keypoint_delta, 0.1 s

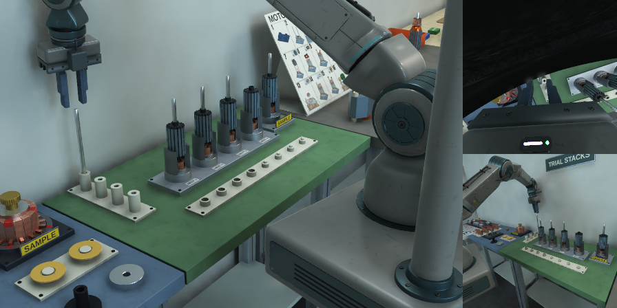R -324 414 1149, -6 99 9, 79 0 61, 26. Camera 1407, -1 43 90, 100 1 0

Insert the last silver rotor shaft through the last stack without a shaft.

R501506500
